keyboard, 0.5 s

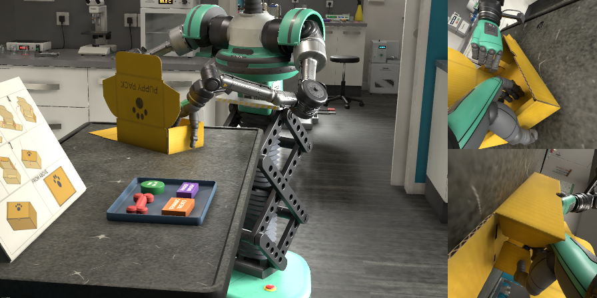R -281 434 1985, -57 38 -73, 79 0 -62, 2, tips 17 33 107, 19 55 108, 7 45 63, -10 43 56, -22 42 51. L -116 464 1911, -8 99 -14, 75 -4 -66, 69, tips 15 -4 124, 21 -88 125, 4 -89 125, -13 -90 121, -28 -92 108. Base. Camera 484, 0 25 97, 100 -2 0

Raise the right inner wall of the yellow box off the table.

R> d4 r42 w16 z32 thumb -2 -18 3 index -2 19 0 middle 0 -1 8 ring 0 -2 6 little -1 -1 7 L> index 0 -1 0
